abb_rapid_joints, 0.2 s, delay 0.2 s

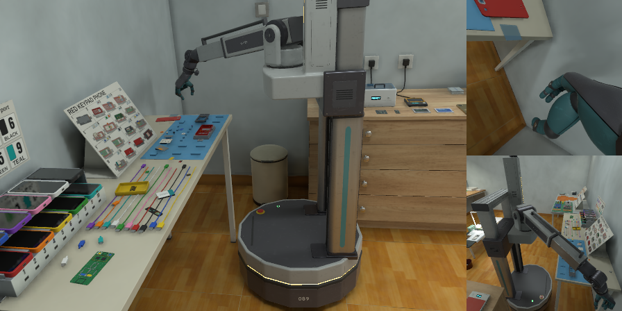R joints 44 77 198 14 -55 -74, 587 -487 839, -18 -36 -92, 92 27 -28, 42, tips 15 19 122, 24 76 123, 6 76 123, -9 31 78, -19 32 71. Torso joints 708. Base. Camera 128 1662 1405, 9 -91 -40, -99 -7 -7
MoveAbsJ [43.9,77.3,198.2,13.9,-55.1,-73.8], vmax, fine, tool0;
g_MoveTo 42.2;
Set_thumb [15.2,19.1,121.8];
Set_index [23.7,76.3,122.7];
Set_middle [6.1,76.4,122.6];
Set_ring [-8.7,31.0,78.1];
Set_little [-18.7,32.2,70.5];
Set_torso [708.0];
Set_base [0.0,0.0,0.0];

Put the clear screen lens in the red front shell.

MoveAbsJ [44.5,75.3,197.1,38.4,-65.4,-101.1], vmax, fine, tool0;
g_MoveTo 42.7;
Set_thumb [15.2,18.9,122.1];
Set_index [23.6,76.0,123.2];
Set_ring [-8.9,31.2,77.3];
Set_little [-17.5,32.9,70.7];
Set_base [0.1,-0.2,0.0];
